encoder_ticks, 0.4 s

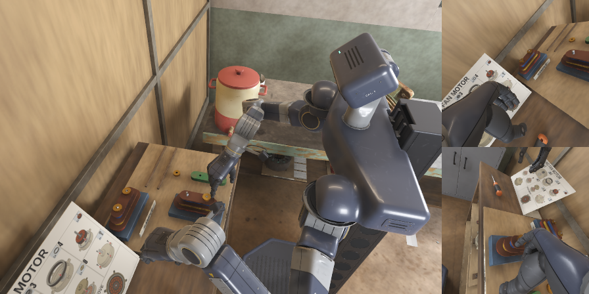R joints 29 65 -76 122 55 -81 28, 363 15 117, 0 0 -100, 58 81 0, 56, tips 15 -3 124, 16 91 127, 7 44 74, -10 40 66, -22 39 60. L joints 77 73 -53 107 81 -93 2, 438 333 215, -1 -1 -100, -94 33 0, 40, tips 15 -19 124, 21 -74 126, 4 -74 126, -12 -75 122, -27 -76 110. Torso joints 529. Base. Camera 269 640 912, 12 -72 -69, -98 -20 4
2383,2785,1180,3432,2679,1121,2372,56,15,-3,124,16,91,127,7,44,74,-10,40,66,-22,39,60,2920,2876,1447,3270,2964,991,2072,40,15,-19,124,21,-74,126,4,-74,126,-12,-75,122,-27,-76,110,529,0,0,2048

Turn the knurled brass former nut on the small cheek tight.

2329,2794,1188,3388,2669,1126,2382,59,15,-3,124,15,99,125,7,44,74,-10,40,66,-21,39,59,2918,2876,1446,3268,2963,992,2072,40,16,-19,124,21,-74,126,4,-74,126,-12,-75,122,-27,-76,110,529,0,0,2048
